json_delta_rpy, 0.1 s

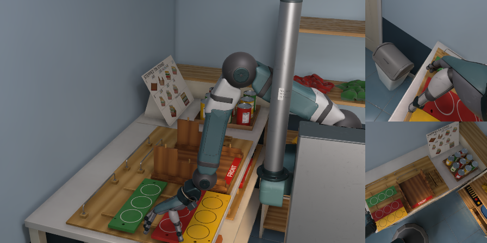R -71 492 61, -22 2 -98, 8 100 0, 96, tips 15 -12 123, 21 105 124, 4 107 125. Base. Camera -1162 151 969, 88 23 -41, 25 -97 1

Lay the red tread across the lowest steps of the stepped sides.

{"arm": {"position": {"x": 0.7, "y": 0.0, "z": -7.1}}}
